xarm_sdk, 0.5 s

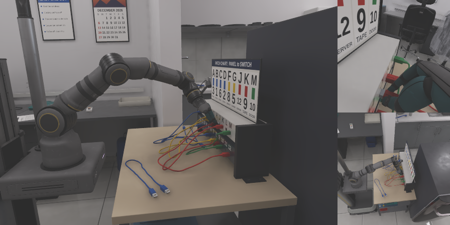R 630 27 147, 53 -5 -85, -14 -99 -3, 2, tips 12 30 104, 13 49 105, 6 38 53. Base. Camera 357 -789 394, 11 97 -23, 99 -12 -3
arm.set_servo_cartesian([629.6, 27.2, 147.4, -177.9, -32.2, -9.2])
arm.set_gripper_position(17)
arm.move_thumb(11.9, 29.6, 103.7)
arm.move_index(13.2, 49.5, 105.1)
arm.move_middle(5.6, 38.0, 53.4)
base.move(0.0, 0.0, 0.0)

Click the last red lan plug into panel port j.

arm.set_servo_cartesian([639.8, 29.1, 147.6, -174.7, -32.4, -14.3])
arm.set_gripper_position(0)
arm.move_thumb(19.9, 65.1, 82.8)
arm.move_index(21.5, 13.6, 81.2)
arm.move_middle(5.5, 37.8, 53.1)
base.move(-0.1, 0.0, 0.0)
